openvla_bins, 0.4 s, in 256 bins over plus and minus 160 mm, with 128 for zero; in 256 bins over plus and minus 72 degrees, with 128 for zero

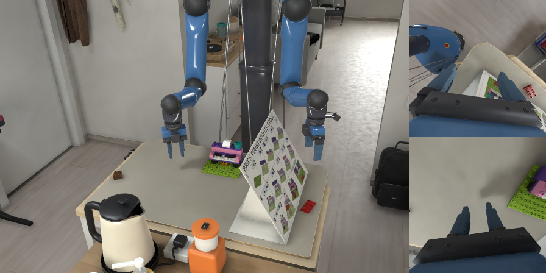R -116 71 1625, 6 87 49, 98 -14 14, 37. L 429 55 1574, 6 87 49, 8 48 -87, 94. Base. Camera 938, -6 -87 -49

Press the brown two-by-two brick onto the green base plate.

43 148 125 128 133 131 127 128 128 128 128 128 128 255 128 128 128
